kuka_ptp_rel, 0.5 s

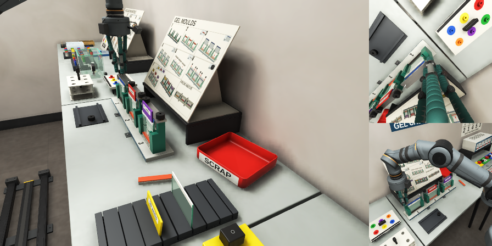R joints -13 -23 53 56 -24 84 -168, 604 315 138, 0 0 -100, 2 100 0, 23. Torso joints 751. Base. Camera 410 -656 399, 40 79 -47, 90 -44 2

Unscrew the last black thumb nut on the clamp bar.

PTP_REL {A1 0.04, A2 -0.18, A3 -0.19, A4 0.36, A5 -0.04, A6 -0.38, A7 0.36}
GRIP(38.3)
